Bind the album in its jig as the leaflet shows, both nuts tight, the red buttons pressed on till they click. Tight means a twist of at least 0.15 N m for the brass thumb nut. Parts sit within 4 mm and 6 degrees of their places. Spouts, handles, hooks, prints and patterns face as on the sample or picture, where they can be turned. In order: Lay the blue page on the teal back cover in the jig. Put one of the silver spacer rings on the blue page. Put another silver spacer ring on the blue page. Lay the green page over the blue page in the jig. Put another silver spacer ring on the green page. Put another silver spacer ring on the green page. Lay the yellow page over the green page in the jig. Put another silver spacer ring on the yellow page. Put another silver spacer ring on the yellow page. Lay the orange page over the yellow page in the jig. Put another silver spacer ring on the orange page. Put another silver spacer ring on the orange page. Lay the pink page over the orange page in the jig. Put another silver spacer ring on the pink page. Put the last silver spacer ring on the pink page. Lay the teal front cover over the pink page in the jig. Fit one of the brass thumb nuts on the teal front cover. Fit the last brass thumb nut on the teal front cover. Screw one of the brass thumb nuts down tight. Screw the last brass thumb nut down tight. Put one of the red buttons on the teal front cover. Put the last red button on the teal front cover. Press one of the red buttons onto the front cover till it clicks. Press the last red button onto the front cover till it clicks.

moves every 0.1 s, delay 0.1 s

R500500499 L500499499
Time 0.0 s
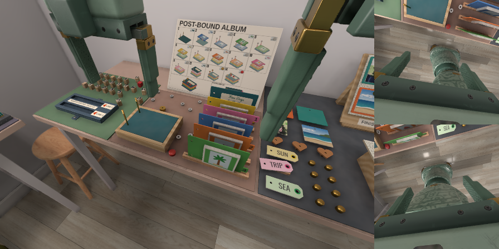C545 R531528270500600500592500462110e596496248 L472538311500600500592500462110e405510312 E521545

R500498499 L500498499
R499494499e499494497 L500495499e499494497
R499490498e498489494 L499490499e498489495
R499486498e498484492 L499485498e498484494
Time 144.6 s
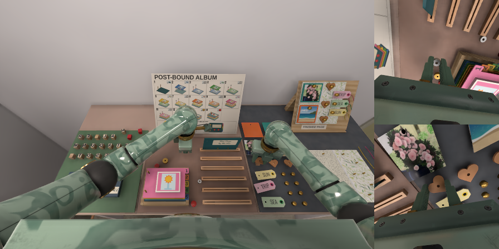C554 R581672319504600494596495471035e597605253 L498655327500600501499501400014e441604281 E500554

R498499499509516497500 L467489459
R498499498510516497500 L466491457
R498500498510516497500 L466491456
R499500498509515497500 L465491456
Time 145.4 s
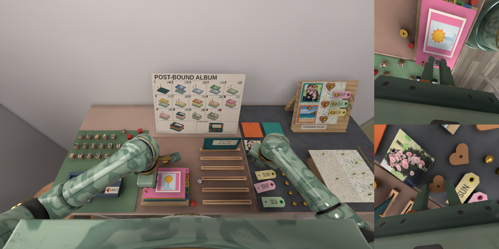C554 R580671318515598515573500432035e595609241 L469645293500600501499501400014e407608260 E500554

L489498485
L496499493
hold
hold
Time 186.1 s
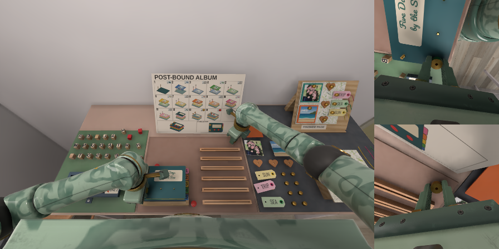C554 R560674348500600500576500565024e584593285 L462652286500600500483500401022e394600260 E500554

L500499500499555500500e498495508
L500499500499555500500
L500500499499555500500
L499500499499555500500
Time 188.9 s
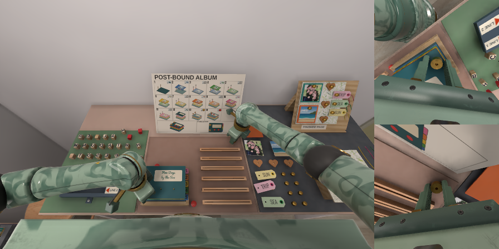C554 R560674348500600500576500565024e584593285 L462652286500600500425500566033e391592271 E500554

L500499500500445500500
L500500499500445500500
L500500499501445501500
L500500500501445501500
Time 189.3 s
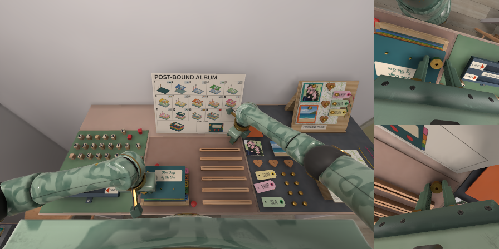C554 R560674348500600500576500565024e584593285 L462652286500600500401500488033e391595267 E500554

L501500500500445500500e504508490
L500499500500445500500
L500500499501445501500
L500500499501445501500
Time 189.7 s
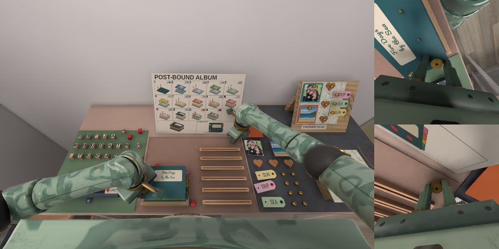C554 R560674348500600500576500565024e584593285 L462652286500600500442500419033e392598264 E500554

L500500500500445500500
L500499500500445500500e505508489
L500499500501445501500
L500500499501445501500
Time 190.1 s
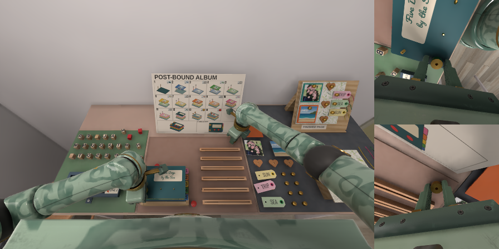C554 R560674348500600500576500565024e584593285 L462651286500600500531500405033e395602258 E500554

L501500500501445500500
L501500500500445500500e507508488
L500500500500445500500
L500500499500445501500
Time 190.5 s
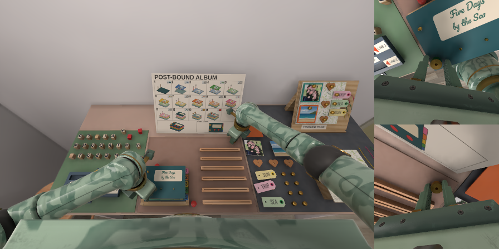C554 R560674348500600500576500565024e584593285 L462652286500600500586500449033e397604255 E500554

L500499499501445501500
L500499500501446500500e510509485
L501500500501448500500
L500500499500457500500
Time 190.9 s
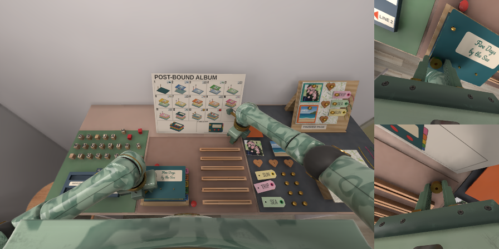C554 R560674348500600500576500565024e584593285 L462652286500600500596500529033e400607249 E500554

L500499500500469500467
L500499500500484500500
L500500500500499500500
L500500500500517500500
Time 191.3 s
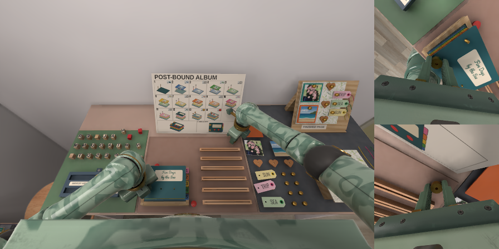C554 R560674348500600500576500565024e584593285 L462652286500600500578500562023e403609245 E500554

L500500500500534500500
L500500500500546500500
L500500500500552500500
L500500500500554500500
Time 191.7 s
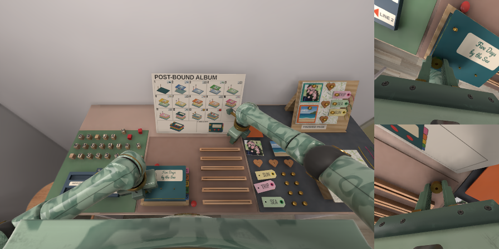C554 R560674348500600500576500565024e584593285 L462652286500600500600500502023e399606251 E500554

L500500500499555500500e493493510
L500500499499555500500
L500500499499555500500
L500500499499555499500
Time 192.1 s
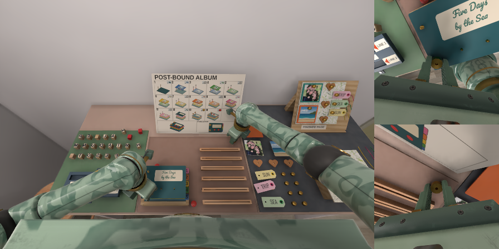C554 R560674348500600500576500565024e584593285 L462652286500600500577500436023e397604255 E500554

L500500499499555499500
L500500499499555500500
L500500499499555500500
L499500499499555500500e496495508
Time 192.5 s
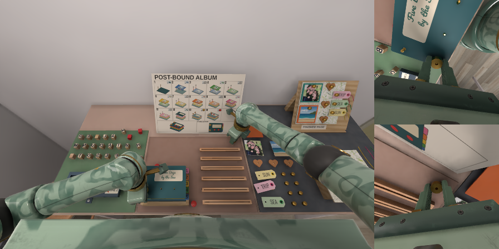C554 R560674348500600500576500565024e584593285 L462652286500600501504501400023e394601260 E500554

L499500499499555500500
L499500499499555500500
L499500499499555500500
L499500499499555500500
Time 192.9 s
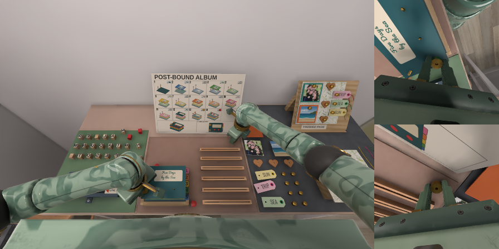C554 R560674348500600500576500565024e584593285 L462652286500600501429501430023e392598264 E500554

L499500499499555500500e499495507
L499500499499555500500
L499500499499555500500
L499500499499555500500
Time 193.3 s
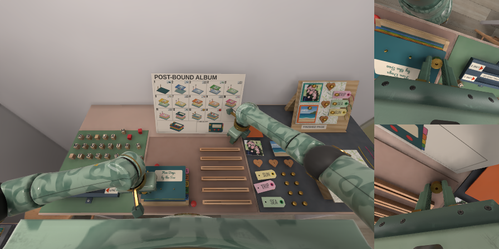C554 R559674348500600500576500565024e584593285 L462652286500600500400500505022e391595267 E500554

L499500499499555500500
L499500499499555500500
L499499499499555500500e499495506
L499499500499555500500
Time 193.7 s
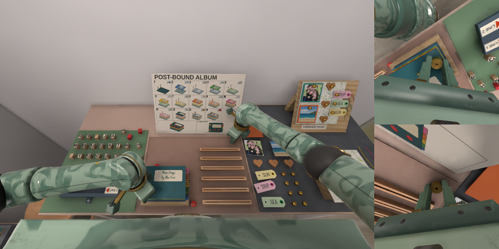C554 R560674348500600500576500565024e584593285 L462652286500600500436500577022e391592271 E500554

L499499500499553500500
L499500500499543500500
L499500499499531500500
L499499499499516500500
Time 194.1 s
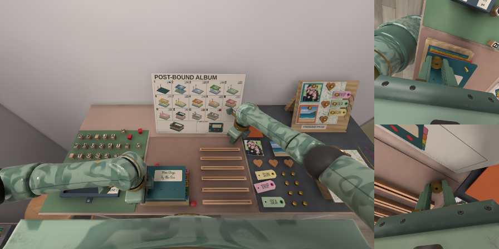C554 R560674348500600500576500565024e584593285 L462652286500600501501499600022e390590274 E500554

L499499500499505500500
hold
hold
L499499500500499501511
L499499500500496501500
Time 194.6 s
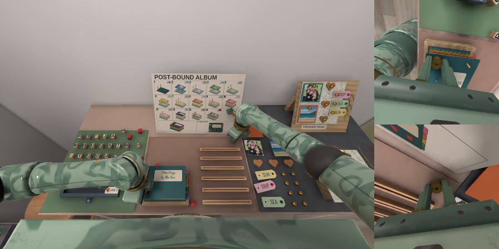C554 R560674348500600500576500565024e584593285 L462652286500600500511500599022e390589275 E500554

L500499499500482500500
L501500499500467500500
L500500500500455500500e501507492
L500500500500448500500
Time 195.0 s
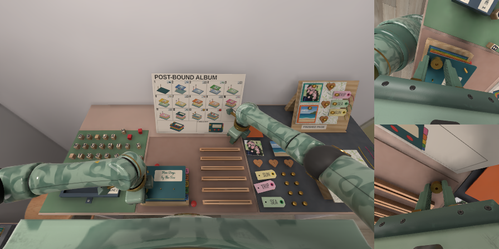C554 R560674348500600500576500565024e584593285 L462652286500600500476500597033e390591273 E500554

L500500500501445501500
L500500500501445501500
L500499500501445500500
L500500499501445500500e502507490
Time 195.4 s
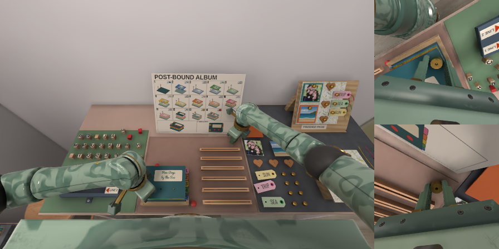C554 R560674348500600500576500565024e584593285 L462652286500600500418500557033e391593271 E500554

L500500499500445501500
L500500500500445501500
L500499500501445501500
L501499500501445500500e503508489
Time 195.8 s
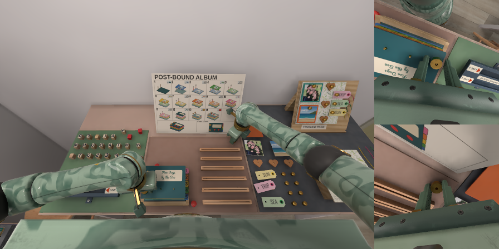C554 R560674348500600500576500565024e584593285 L462652286500600500402500478033e392595267 E500554

L501500500501445500500
L500500499501445500500
L500500499500445501500
L500500500500445501500
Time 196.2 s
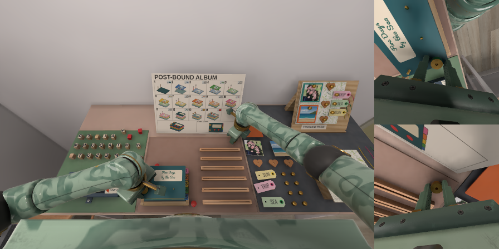C554 R560674348500600500576500565024e584593285 L462652286500600500450500413033e393598263 E500554

L500500500501445501500e505508489
L500499500501445500500
L500499499501445500500
L500500499500445500500
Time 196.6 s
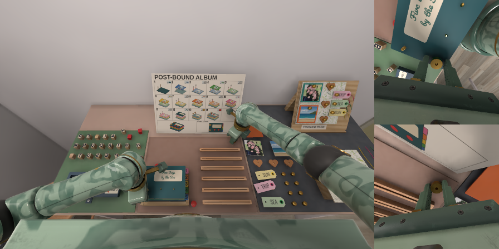C554 R560674348500600500576500565024e584593285 L462652286500600500541500409033e395602258 E500554

L501500500500445500500e507509488
L501500500501445501500
L500500500501446501500
L500499500501446500500
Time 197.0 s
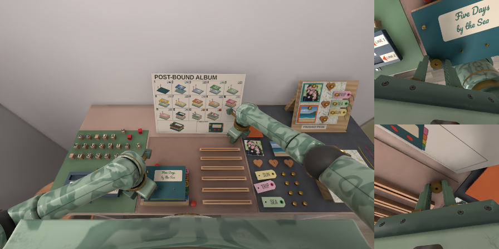C554 R560674348500600500576500565024e584593285 L462652286500600500591500459033e397605254 E500554

L500499499500445500500e510508485
L500500499500447500500
L500500500500457500500
L500500500501470500467
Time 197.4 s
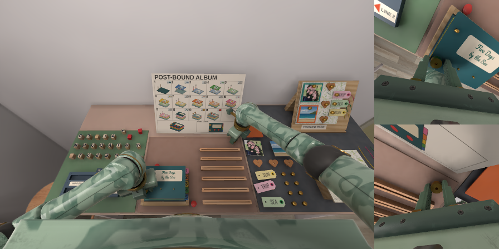C554 R560674348500600500576500565024e584593285 L462652286500600500593500538033e401608248 E500554

L500500500501484501500
L500499500500498500500
L500499500500517500500
L500499500500534500500
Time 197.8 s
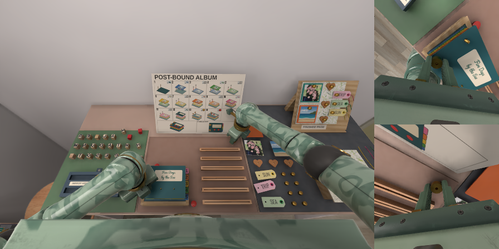C554 R560674348500600500576500565024e584593285 L462652286500600500579500561023e402609246 E500554

L500499500500546500500
L500499499499552500500
L500499499499554500500e493493512
L500499500499555500500
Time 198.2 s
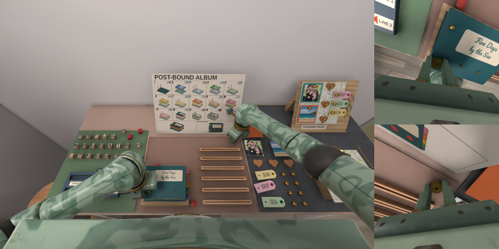C554 R560674348500600500576500565024e584593285 L462652286500600500600500503023e399606251 E500554

L500499500499555500500
L500500500499555500500
L500500499499555499500
L500499499499555499500
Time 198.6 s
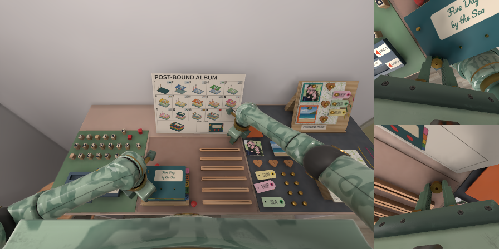C554 R560674348500600500576500565024e584593285 L462652286500600500570500428023e396603257 E500554

L500499499499555500500e496494509
L500499499499555500500
L500500500499555500500
L500500500499556500500
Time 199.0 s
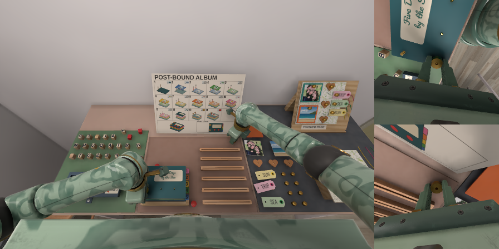C554 R560674348500600500576500565024e584593285 L462652286500600500494500400022e394600261 E500554

L499499499499555500500
L499499499499555500500e497495507
L499499499499555500500
L500499499499555500500
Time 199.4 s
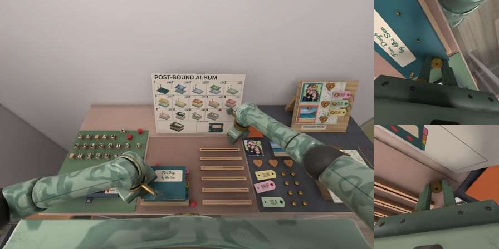C554 R559674348500600500576500565024e584593285 L462652286500600501416500446022e392596265 E500554

L500499499499555500500
L499499499499555500500
L499499499499556500500
L499499499499555500500e499495506
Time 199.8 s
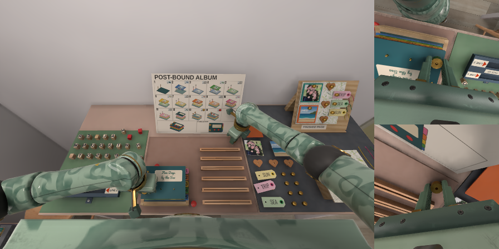C554 R560674348500600500576500565024e584593285 L462652286500600501401500515022e391594269 E500554

L499499499499555500500
L499499499499555500500
L499499499499555500500
L499499499499553500500
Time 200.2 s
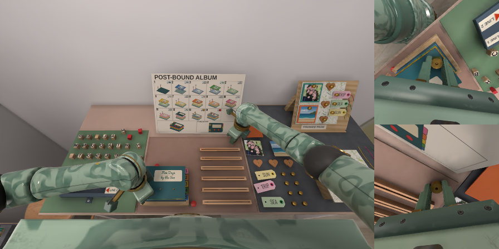C554 R560674348500600500576500565024e584593285 L462652286500600501445499583022e391592272 E500554

L499499500499543500500
L499499500499530500500
L499499500499516500500
hold
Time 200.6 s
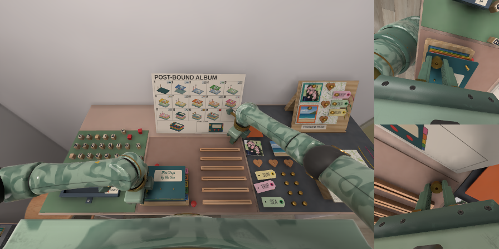C554 R560674348500600500576500565024e584593285 L462652286501600501508499600022e390589275 E500554

hold
L499499500499499501511
L499499500499496501500
L499499500500482500500e500504495
